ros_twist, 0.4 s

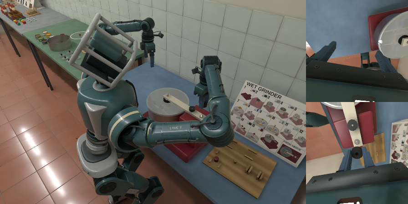R 409 -202 328, 0 0 -100, 97 23 0, 29. L 363 248 355, -1 1 -100, -18 -98 0, 110. Base. Camera -117 -727 952, 34 68 -65, 88 -48 -4

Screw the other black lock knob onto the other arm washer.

right_twist: {linear: {x: -0.002, y: 0.003, z: -0.032}, angular: {x: 0.00, y: 0.01, z: 0.03}}
right_gripper: {position: 0.000}
left_twist: {linear: {x: 0.000, y: 0.000, z: 0.000}, angular: {x: 0.00, y: 0.00, z: 0.00}}
left_gripper: {position: 0.110}
cmd_vel: {linear: {x: 0.000, y: 0.000}, angular: {z: 0.000}}
